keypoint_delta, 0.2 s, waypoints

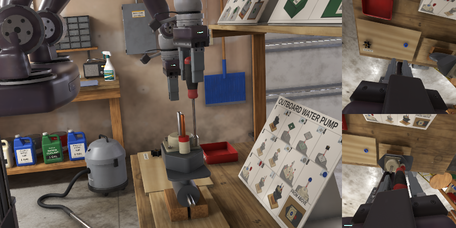R 43 143 994, -1 100 0, 44 0 -90, 48. L -8 250 1305, 0 100 0, 14 0 -99, 19. Base. Camera 533, -2 23 97, 100 7 0

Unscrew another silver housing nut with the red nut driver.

R500500500559501500441499500 L500500500500500500500500500 B500500500
